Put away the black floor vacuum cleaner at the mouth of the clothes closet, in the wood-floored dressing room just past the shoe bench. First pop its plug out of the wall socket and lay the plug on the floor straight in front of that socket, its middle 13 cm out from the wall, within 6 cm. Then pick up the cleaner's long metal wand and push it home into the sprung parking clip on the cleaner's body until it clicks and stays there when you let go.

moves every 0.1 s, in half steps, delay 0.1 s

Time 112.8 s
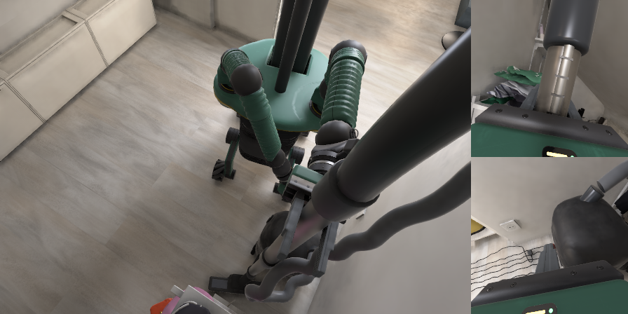C563 R578768339554576463441502419000e511650394 L523599260459480411409499542042e577627394

hold
L501496504500500500500
hold
hold
hold
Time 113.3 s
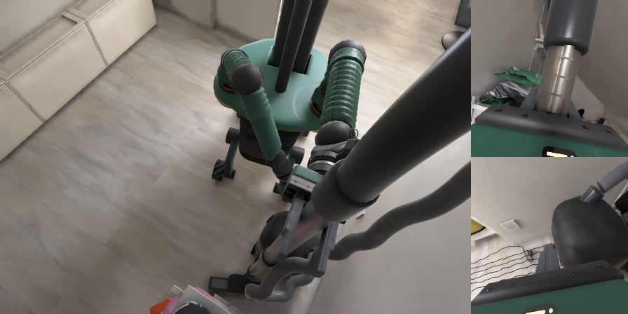C563 R578768339554576463441502419000e511650394 L523599260459480411409499542042e576627394

R470472514500508500513 L501496504500500500513
R440446526500516500526 L503494505500500500529
R429436531498518499500 L502492510
R429438531498520499521 L503492512498498499523
R427438531500520500500 L503494514
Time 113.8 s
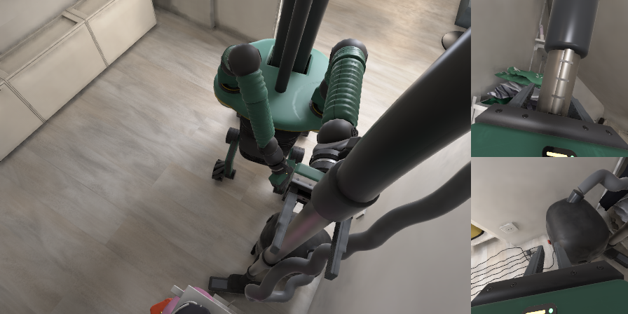C563 R566757344550575456432502426033e509640402 L524598261460480411409500541078e577627394

R428436533500520500513 L504496515
R428438533500518500500 L503496514
R427438531500518500513 L505498513
R427438531500520498500 L506496515
R433440530500518498500 L506496515
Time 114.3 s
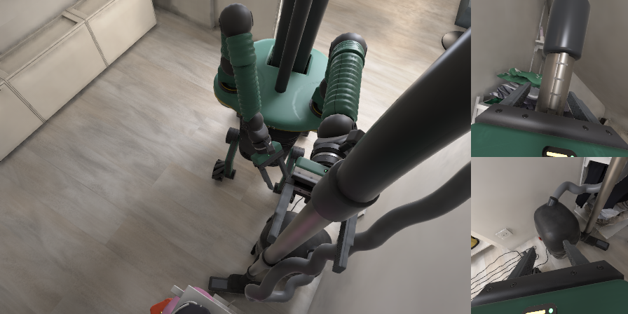C563 R546741352541574447420502440066e503624423 L525598264460479411409500541088e577625398

R459462519500512500500
R485488506
hold
hold
L501496504
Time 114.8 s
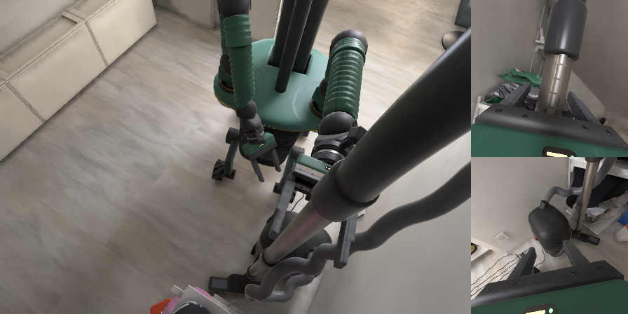C563 R539735355538574444416502446066e501620435 L526598266460480411409500541088e577624400

hold
B497500500
B486502500
B472503500
B460505500
B451506501
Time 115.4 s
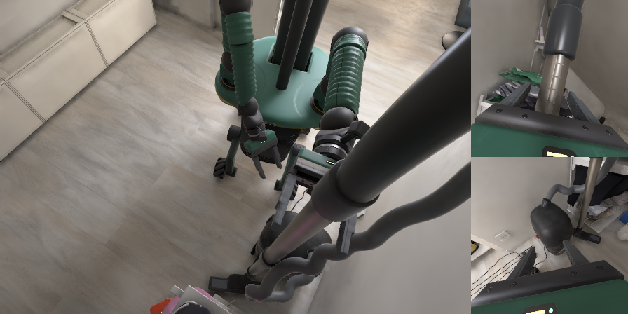C563 R541735360538574445416503446066e504620441 L528599271460480411409500541088e580624406

B444506501
B442506500
B444506500
B450506501
B460505501
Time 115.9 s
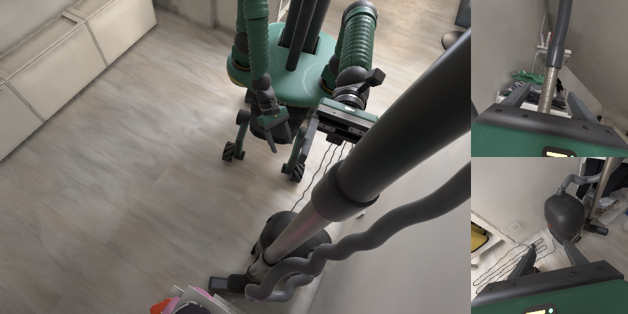C563 R554734388538574444416502446066e516620469 L541598299460479411409500541088e592624433

B472503500
B486501500
hold
hold
hold
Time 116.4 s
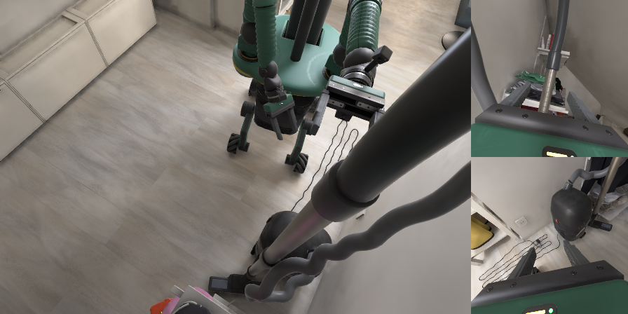C563 R560735400538574444416502446066e521620480 L547598311460480411409500541088e598624445

hold
hold
hold
hold
hold
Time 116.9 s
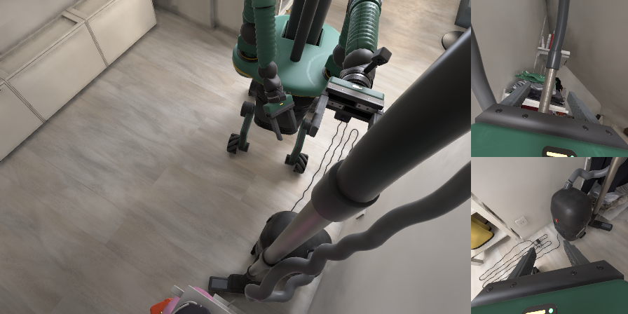C563 R560735400538574445416502446066e521620480 L547598310460480411409500541088e598624445

hold
hold
hold
hold
hold
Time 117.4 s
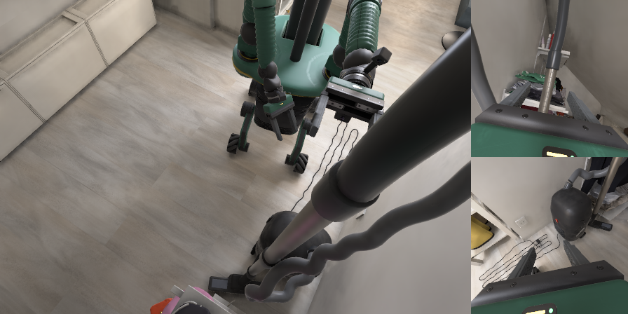C563 R560735399538574445416502446066e521620480 L547598310460480411409500541088e598624445

hold
hold
hold
hold
hold
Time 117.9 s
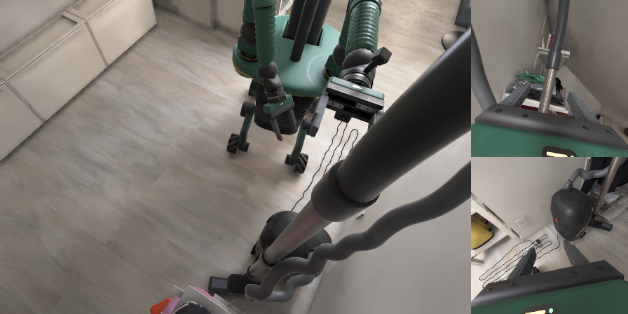C563 R560735399538574445416502446066e521620480 L547598310460480411409500541088e598624445

done
